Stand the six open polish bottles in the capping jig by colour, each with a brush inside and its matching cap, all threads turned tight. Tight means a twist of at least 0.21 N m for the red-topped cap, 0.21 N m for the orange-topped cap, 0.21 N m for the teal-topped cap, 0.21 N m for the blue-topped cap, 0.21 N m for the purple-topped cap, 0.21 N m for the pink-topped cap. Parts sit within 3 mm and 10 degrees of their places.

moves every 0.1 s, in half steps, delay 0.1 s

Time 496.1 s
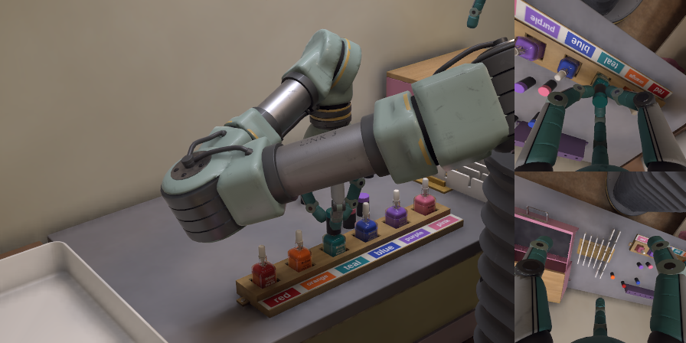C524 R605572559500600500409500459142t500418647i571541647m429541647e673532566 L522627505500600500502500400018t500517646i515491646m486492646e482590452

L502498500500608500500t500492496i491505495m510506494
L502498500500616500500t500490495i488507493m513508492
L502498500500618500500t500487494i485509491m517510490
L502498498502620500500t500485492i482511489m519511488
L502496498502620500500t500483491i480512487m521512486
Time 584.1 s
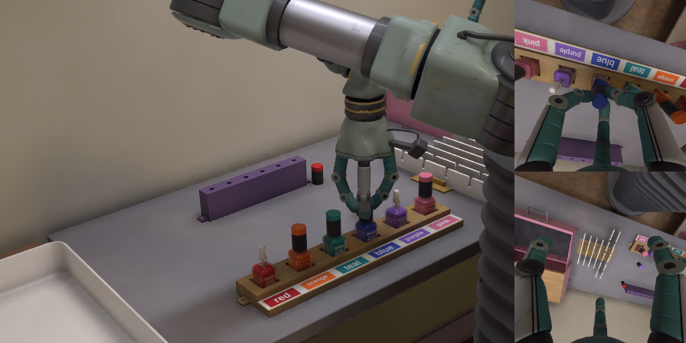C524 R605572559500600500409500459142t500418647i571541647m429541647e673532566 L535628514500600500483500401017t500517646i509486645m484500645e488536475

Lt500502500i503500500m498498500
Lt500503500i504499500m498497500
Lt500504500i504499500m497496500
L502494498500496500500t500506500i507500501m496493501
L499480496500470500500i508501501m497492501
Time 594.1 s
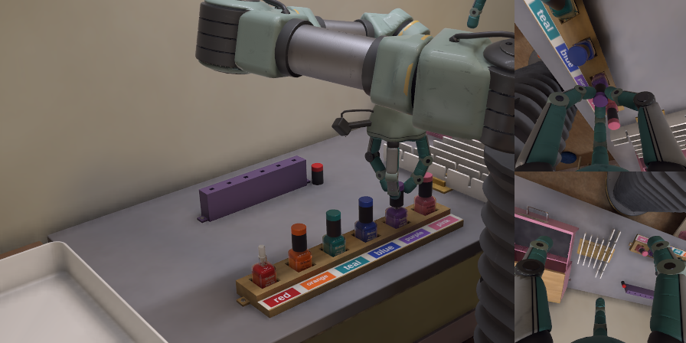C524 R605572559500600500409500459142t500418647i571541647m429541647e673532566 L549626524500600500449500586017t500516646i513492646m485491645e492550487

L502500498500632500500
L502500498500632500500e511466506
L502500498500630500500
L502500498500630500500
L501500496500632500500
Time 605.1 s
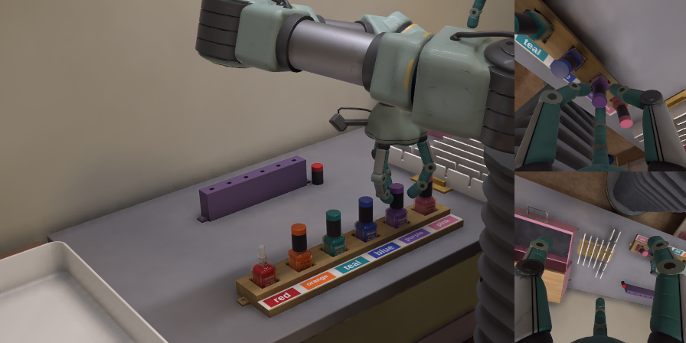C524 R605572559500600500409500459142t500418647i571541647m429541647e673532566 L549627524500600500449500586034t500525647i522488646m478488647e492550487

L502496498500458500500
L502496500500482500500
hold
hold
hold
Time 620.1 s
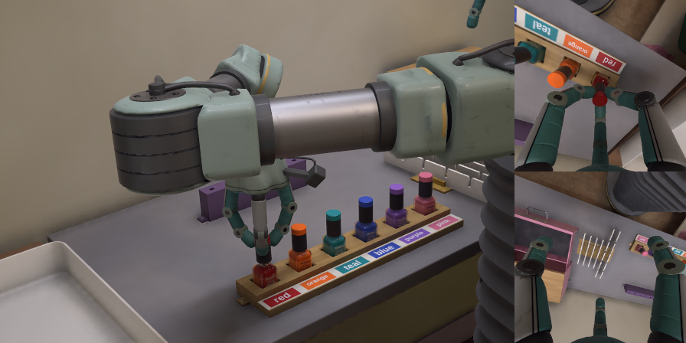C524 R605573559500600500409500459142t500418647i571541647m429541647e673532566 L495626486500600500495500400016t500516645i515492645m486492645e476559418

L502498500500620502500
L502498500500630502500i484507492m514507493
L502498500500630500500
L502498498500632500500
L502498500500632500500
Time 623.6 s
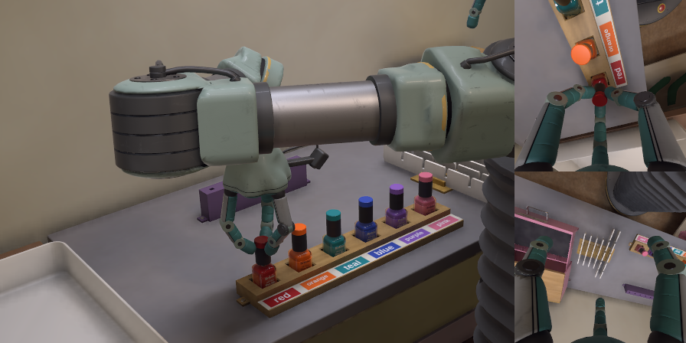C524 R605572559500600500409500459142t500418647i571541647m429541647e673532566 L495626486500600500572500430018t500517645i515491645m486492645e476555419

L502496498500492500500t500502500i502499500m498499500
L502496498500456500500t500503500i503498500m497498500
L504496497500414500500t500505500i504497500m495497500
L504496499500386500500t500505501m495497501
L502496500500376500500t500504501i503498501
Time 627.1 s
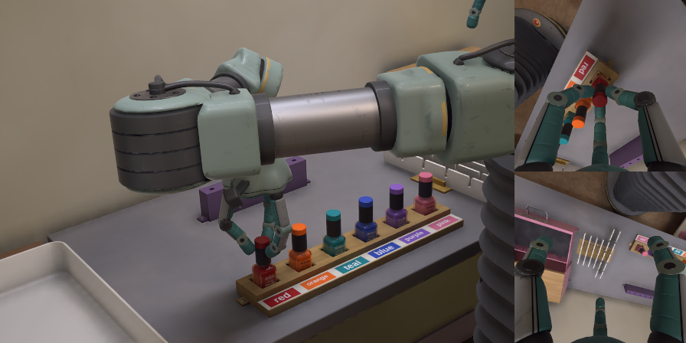C524 R605572559500600500409500459142t500418647i571541647m429541647e673532566 L495626486500600500402500481020t500517647i516491647m484491647e476559418

L504498499500544500500t500485492i480512488m519511488
L502498500500588502500t500487493i483510489m517510489
L502498498500620502500t500488494i484510490m515508491
L502496500500630500500
L502496500500632500500i485510491
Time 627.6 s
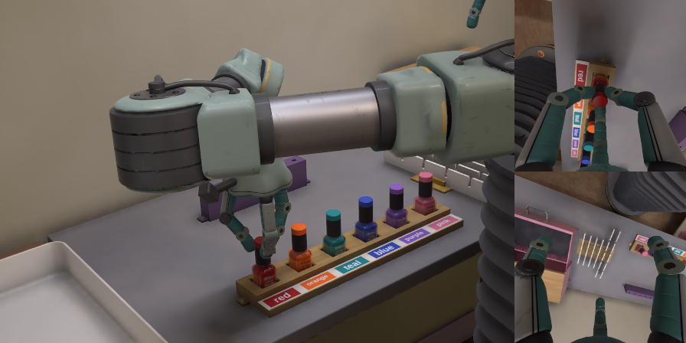C524 R605572559500600500409500459142t500418647i571541647m429541647e673532566 L495627486500600500410500544016t500516646i514491646m486492646e476559418

L502498500500632500500
Re498500500 L502498498500632500500e499490504
L504498497500630500500
L502498500500630500500
L504498499500630500500
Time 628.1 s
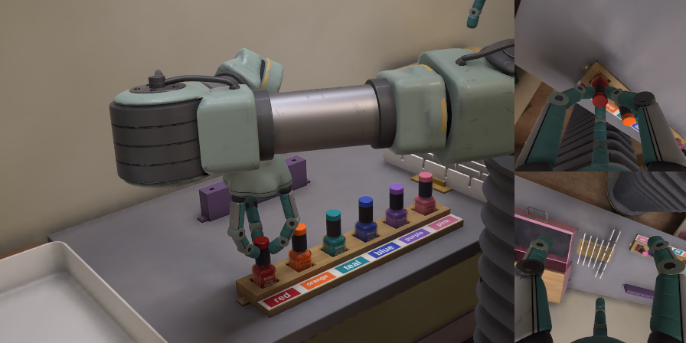C524 R605572559500600500409500459142t500418647i571541647m429541647e673532566 L495627486500600500490500600016t500516646i514491646m486492646e476557419

L502498500500632500500
L502498498502632500500
L502498498502632500500
L502498498500632500500e501492504
L502498500500632500500
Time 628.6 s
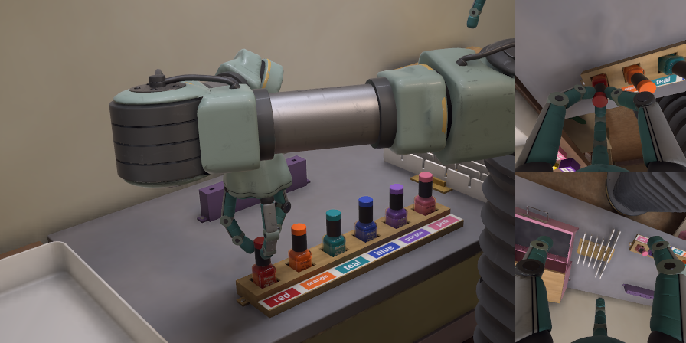C524 R605572559500600500409500459142t500418647i571541647m429541647e673532566 L495627485500600500580500560016t500516646i514492646m486492646e476557418

L502498500500632500500
L502498500500630500500i485511491
L502498500500630500500
L502498500500632500500e501490508
L502498500500628500500
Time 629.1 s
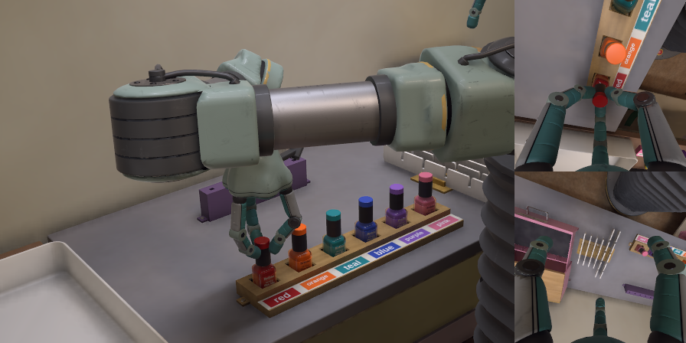C524 R605572559500600500409500459142t500418647i571541647m429541647e673532566 L495627486500600500593500463016t500516646i514492646m487492646e476556419

L502498500500606500500
L504498499500578500500
L504498499500544500500
hold
hold
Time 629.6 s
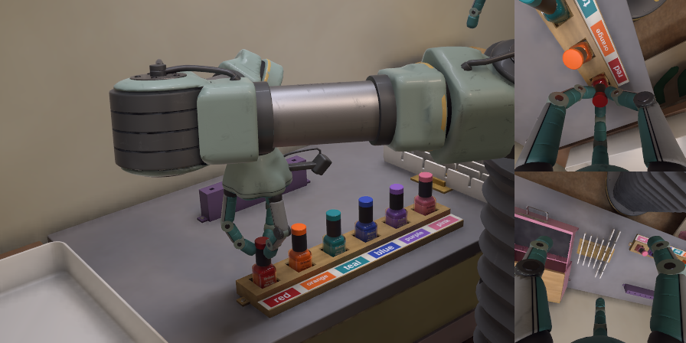C524 R605572559500600500409500459142t500418647i571541647m429541647e673532566 L495627486500600500559500419016t500516646i514492646m487492645e476555419

hold
Lm514508492
L502496498t500494497i493505496m507504497
Lt500501500i500500501m500500501
Lt500501500i501499500m499499500
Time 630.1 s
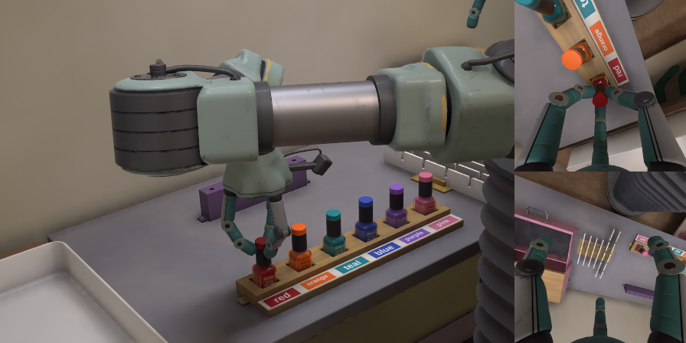C524 R605572559500600500409500459142t500418647i571541647m429541647e673532566 L495627486500600500559500419017t500517646i515492646m486492646e476555419

L502496500500492500500t500502500i502499500m498499500
L502496500500456500500t500503500i503498499m497498499
L502496500500414500500t500506500i505497500m494497500
L502498500500384502500i505497500m495497500
L502498500500376502500
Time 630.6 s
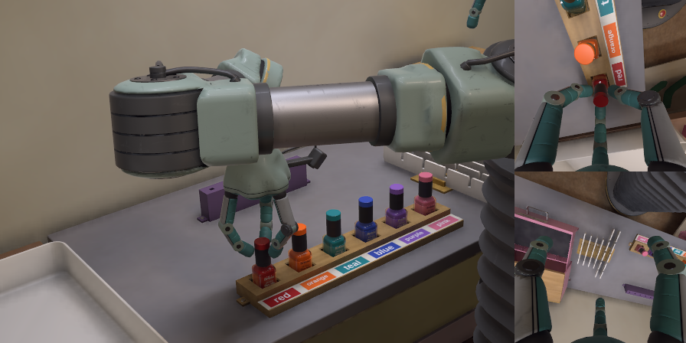C524 R605572559500600500409500459142t500418647i571541647m429541647e673532566 L495627486500600500587500451030t500524646i520488646m480489646e476556419

L504498497500374500500e498502502
L504496497500374500500t500501500m499499500
L502496498500372500500
L502498500500372502500
L502498500500374500500
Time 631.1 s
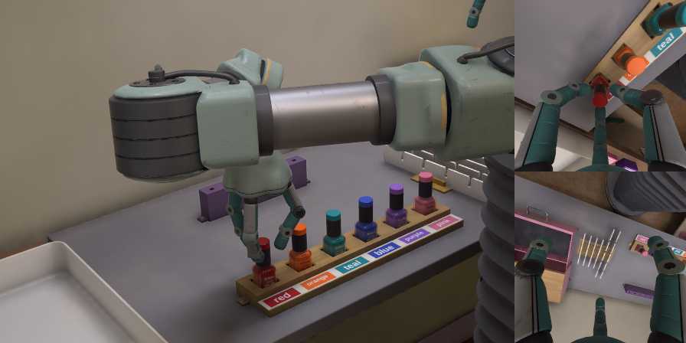C524 R605572559500600500409500459142t500418647i571541647m429541647e673532566 L495627486500600500589500546034t500525646i522488646m479488646e476557419

L502496500500374500500
Re498502500 L502496498500374500500e500498502
L502496498500374502500
L504496497500374502500
L504496499500374500500
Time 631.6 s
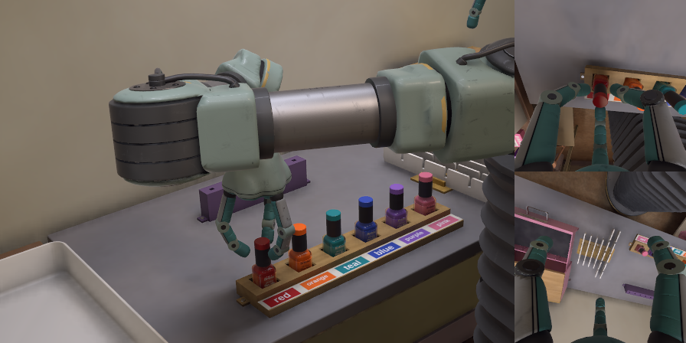C524 R605572559500600500409500459142t500418647i571541647m429541647e673532566 L495627486500600500512500599034t500525646i522488646m478488646e476557419

L504498499500372500500
L502498500500372500500
L502498500500372500500
L502496500500374500500
Re498502500 L502496500500374500500e499498506
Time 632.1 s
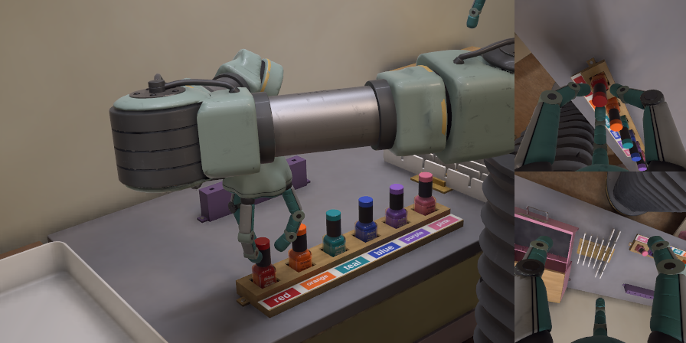C524 R605572559500600500409500459142t500418647i571541647m429541647e673532566 L495627486500600500423500564034t500525646i522488646m478488646e476559418

L502496498500378500500
L502496500500398500500
L504498497500424500500
L504498499500458500500
hold
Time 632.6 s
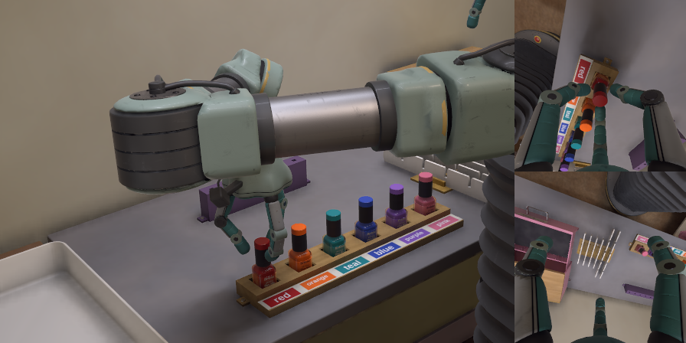C524 R605572559500600500409500459142t500418647i571541647m429541647e673532566 L495627486500600500400500497034t500525646i522488646m478488646e476559418

L502496500500496500500
hold
hold
L502498500t500492500i494504500m503502500
L502500500t500491500i492504500
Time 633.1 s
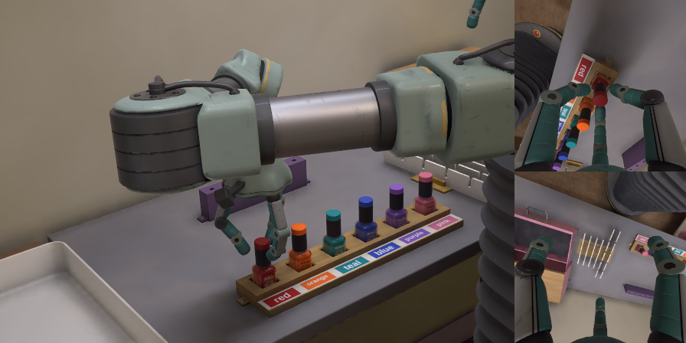C524 R605572559500600500409500459142t500418647i571541647m429541647e673532566 L495627486501600500400501495032t500523646i521488646m479488646e476559418

Lt500496500i496502500m503502500
Lt500497500i496502500m503502500
Lt500501500i501500500m503502500
L502496498500508502500m503502500
L502498498500544502500t500499500i499501500m500499500
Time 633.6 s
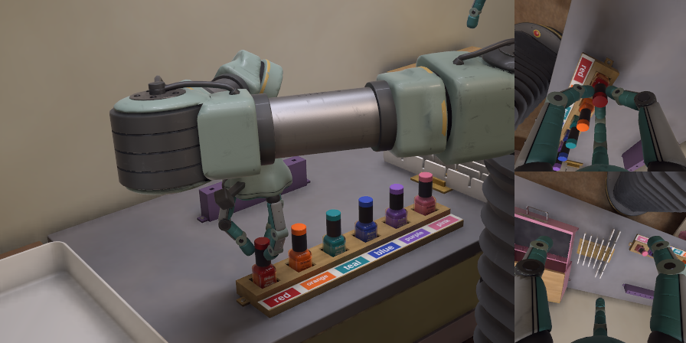C524 R605572559500600500409500459142t500418647i571541647m429541647e673532566 L495627486500600500400500497022t500519646i517490647m484491646e476559418

L502498498500588500500t500490496i487507494m510505495
L504498499500618500500t500482492i478513487m519511488
L504498499500628500500t500478487i472516480m526515481
L504498499500630500500
Re498500500 L502498500500632500500t500482490i477514484m523513485e499490506
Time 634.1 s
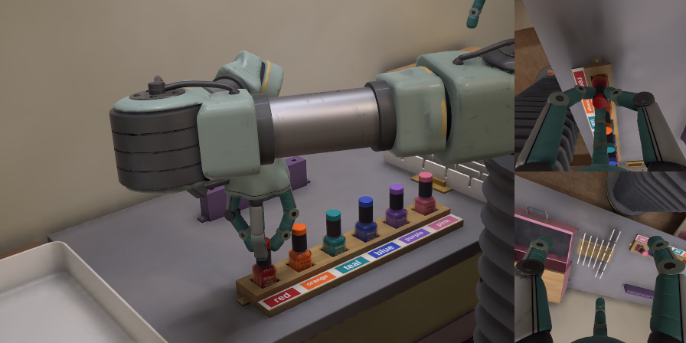C524 R605572559500600500409500459142t500418647i571541647m429541647e673532566 L495628486500600500430500571015t500515645i513492645m485491645e476559418

L502496500500632500500t500483491i478513485m521512486
L502496500500632500500t500484492i479513486m521512487
L504498497500630500500i479512486m520512487
L502498498502630500500t500485492i480512487m520512488
L502498498502630500500m519511488
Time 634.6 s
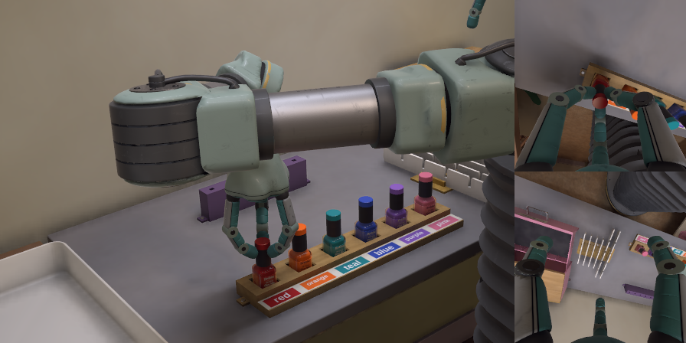C524 R605572559500600500409500459142t500418647i571541647m429541647e673532566 L495628486500600500525500597016t500515646i513492646m485492645e476557419

L502498498500630500500t500485492i481511488m519511489
L504498499500632500500t500486492m519510489e499490508
L504498499500632500500
L502498500500630500500
L502498498500626500500
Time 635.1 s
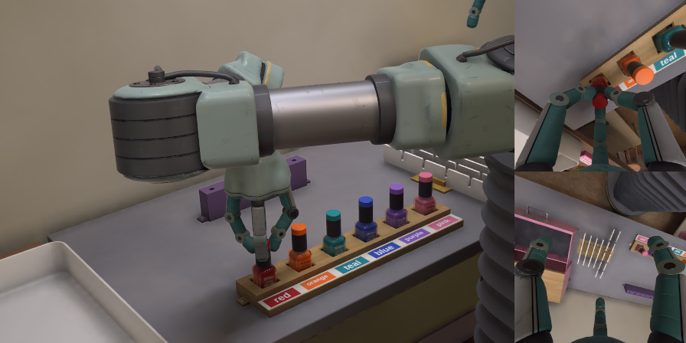C524 R605572559500600500409500459142t500418647i571541647m429541647e673532566 L495628486500600500595500530016t500515645i513492646m485491645e476556419

L502496500500608500500
L502496500500586500500t500484492i480512487m520512488
L502496500500570500500t500486493i483510489m517510490
L502498498500562500500t500489495i488509492m515507492
L502498498500558500500t500488494i488512492m518506491
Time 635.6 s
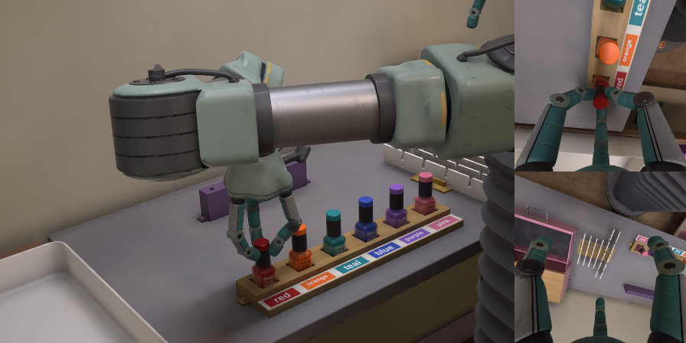C524 R605572559500600500409500459142t500418647i571541647m429541647e673532566 L495628486500600500593500462016t500516646i511489645m483494645e476556419

L502498498500554500500t500486492i487514490m521506489
L502498498500550500500t500484492i486517489m523505488
L502498498500548500500i488518489m524503488e501492504
L502496500500544500500t499485492i489520489m525502488
L500496500500540500500t499486493i491521490m525500489
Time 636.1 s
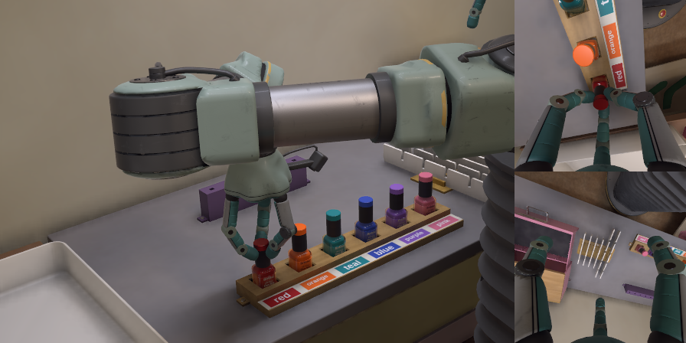C524 R605573559500600500409500459142t500418647i571541647m429541647e673532566 L495628486500600500571499430016t500515645i508487644m482497645e476555419

L500496498500532502500t499486493i492522490m526498489
L500498498502526502500
Lt499487493i494523490m527495489
L500498500500508500500t499487494i495524491m527494489
Lt499488494m527493489
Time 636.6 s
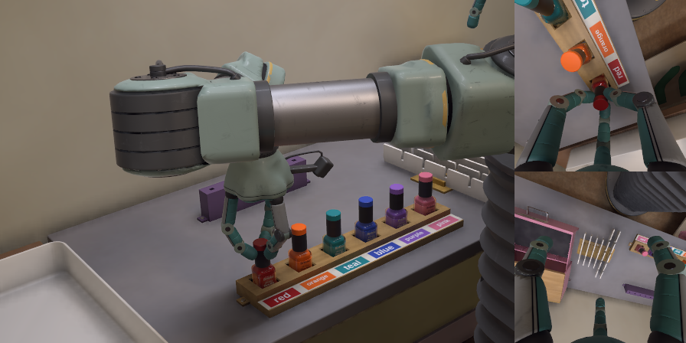C524 R605572559500600500409500459142t500418647i571541647m429541647e673532566 L495628485500600500559500419016t500514645i508488644m481498645e476555419

Lt498488494
Lt498488494
Lt499491495i494515493m520498492
L500496498t500497498i498505498m506500498
Lt500501500i501500500m500499500
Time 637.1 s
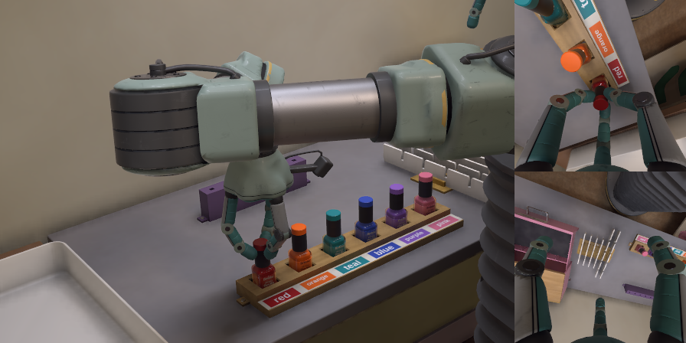C524 R605572559500600500409500459142t500418647i571541647m429541647e673532566 L495628486500600500559499419016t500514645i508488645m481499645e476555419

L500496498t500502500i502499500m499498500
Lt500503500i503499500m498497500
L500496500t500504500i504499500m497496500
L502492500500498500500t500514501i515496501m491489501
L502476500500488500500t500514501i516496501m493489501
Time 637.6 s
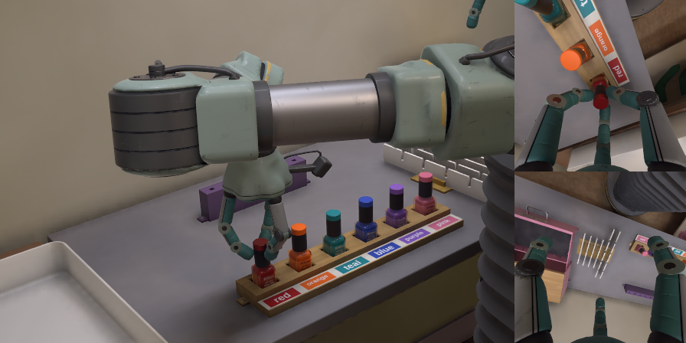C524 R605572559500600500409500459142t500418647i571541647m429541647e673532566 L495628486500600500558500419029t500523646i515485645m476494645e476555419

L502454500500474500500i513498501m495491501
L497422507500452502500m498495501
L488400518500434502500
L477394536500422500500m500498500
L471402547500424500500e498458543
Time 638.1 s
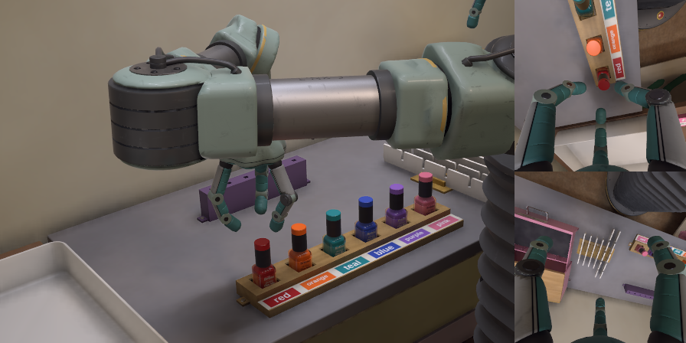C524 R605572559500600500409500459142t500418647i571541647m429541647e673532566 L493611489500600500584500446049t500533646i528484646m471484647e476551420

L472424545500440500500e501456544
L477446534500458500500e501468536
L488470518500478500500
L497486507
hold
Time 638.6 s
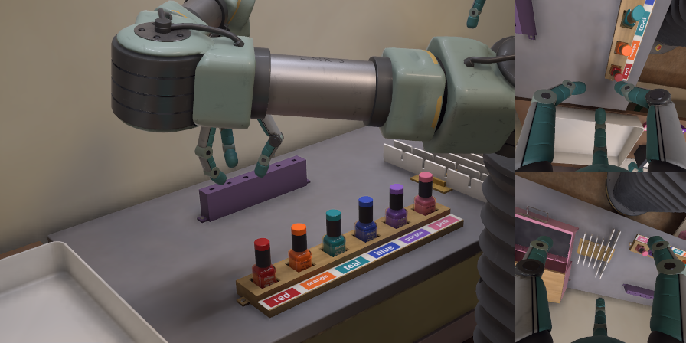C524 R605572559500600500409500459142t500418647i571541647m429541647e673532566 L488600496501600500597499475049t500533646i528483646m471484646e476545426

hold
hold
hold
hold
hold
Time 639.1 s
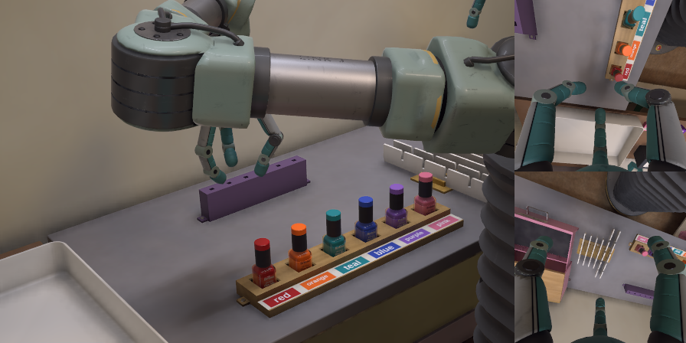C524 R605572559500600500409500459142t500418647i571541647m429541647e673532566 L488600496500600500597500475049t500533646i528483646m471484646e476545426

hold
hold
hold
hold
hold
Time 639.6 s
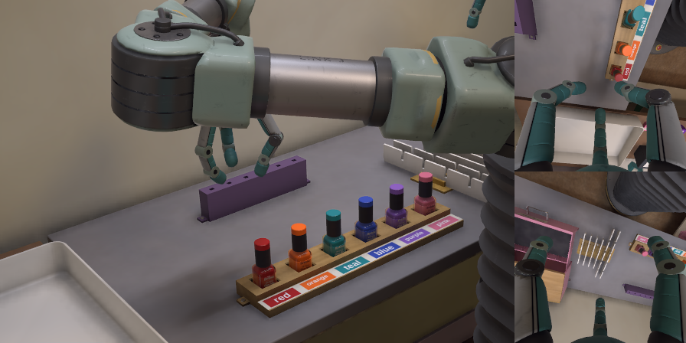C524 R605572559500600500409500459142t500418647i571541647m429541647e673532566 L488601496500600500597500475049t500533646i528483646m471484646e476545426

hold
hold
hold
hold
hold
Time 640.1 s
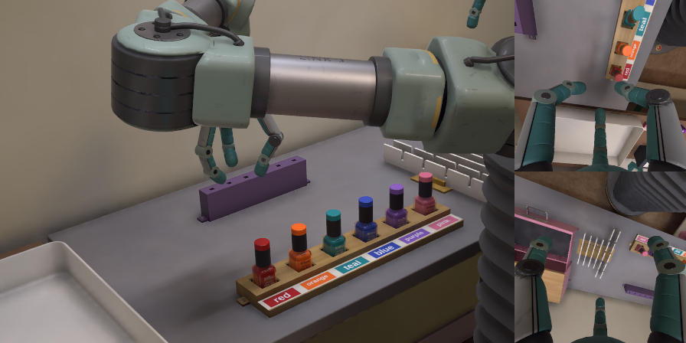C524 R605572559500600500409500459142t500418647i571541647m429541647e673532566 L488601496500600500597500475049t500533646i528483646m471484646e476545426

done
